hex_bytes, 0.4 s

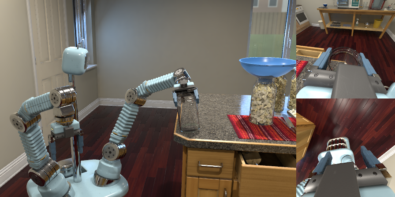R -308 460 965, 0 100 0, -81 0 -59, 94. L 174 313 1189, 0 34 -94, -98 17 7, 86. Camera 1382, 0 25 97, 100 0 0

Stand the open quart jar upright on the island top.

8027FC8008008008000007A37287C77958746AC3BE
